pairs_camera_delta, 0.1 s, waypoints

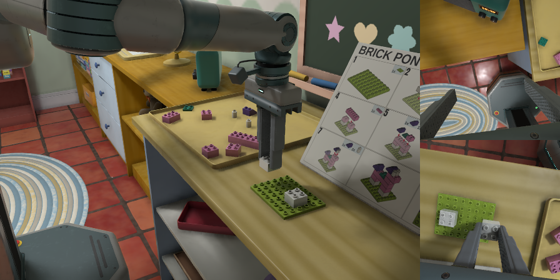R 125 39 828, 4 91 41, -45 -35 82, 30. L -247 -458 1358, 4 91 41, 41 36 -84, 128. Base. Camera 442, -5 -91 -41

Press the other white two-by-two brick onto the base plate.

R: position x=+14 y=+36 z=-10 rotation rx=-0.2 ry=+2.4 rz=+0.7 grip=-30 | L: position x=+0 y=+0 z=+0 | base forward=+0 left=+0 turn_left=+0.0
